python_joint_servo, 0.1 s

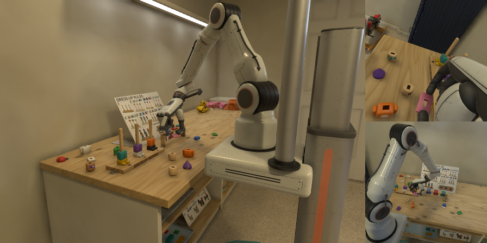R joints 30 25 113 -119 -79 80, 463 -90 94, -17 8 -98, 30 95 3, 23, tips 24 35 155, 24 95 157, 9 63 93, -14 59 82, -31 58 75. Torso joints 491. Base. Camera -113 870 415, 47 -86 -21, -88 -48 0
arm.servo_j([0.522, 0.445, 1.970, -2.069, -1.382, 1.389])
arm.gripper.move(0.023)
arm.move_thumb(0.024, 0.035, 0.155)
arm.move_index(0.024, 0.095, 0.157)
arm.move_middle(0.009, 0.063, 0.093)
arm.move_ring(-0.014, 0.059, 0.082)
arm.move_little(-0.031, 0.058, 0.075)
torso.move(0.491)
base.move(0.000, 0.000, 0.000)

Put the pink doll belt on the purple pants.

arm.servo_j([0.544, 0.310, 2.096, -1.958, -1.253, 1.444])
arm.gripper.move(0.008)
arm.move_thumb(0.025, 0.040, 0.153)
arm.move_index(0.025, 0.091, 0.155)
arm.move_middle(0.009, 0.063, 0.091)
arm.move_ring(-0.015, 0.061, 0.081)
arm.move_little(-0.031, 0.059, 0.073)
base.move(0.000, 0.000, -0.001)
